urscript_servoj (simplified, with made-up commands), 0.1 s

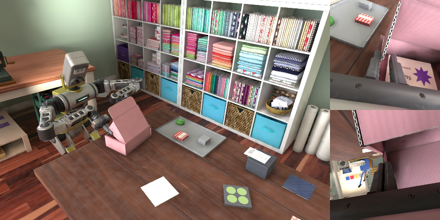R joints 93 40 -90 132 -153 92 92, 491 -111 122, 91 -1 -41, 2 100 1, 2. L joints 94 41 -92 132 -153 90 92, 493 117 121, 91 1 -41, 1 -100 1, 18. Torso joints 271. Base. Camera 1414 -955 962, -47 74 -49, 84 55 2
right: servoj([1.6240, 0.6933, -1.5788, 2.2974, -2.6708, 1.6113, 1.6067])
right: rq_move(250)
left: servoj([1.6411, 0.7198, -1.6021, 2.3031, -2.6724, 1.5777, 1.6112])
left: rq_move(213)
set_torso([0.271])
set_base([0.000, 0.000, 0.0000])

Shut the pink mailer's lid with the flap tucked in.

right: servoj([1.6237, 0.6923, -1.5802, 2.2976, -2.6720, 1.6135, 1.6076])
right: rq_move(255)
left: servoj([1.6581, 0.7307, -1.5622, 2.3287, -2.5612, 1.5961, 1.5896])
set_base([0.000, 0.000, -0.0002])
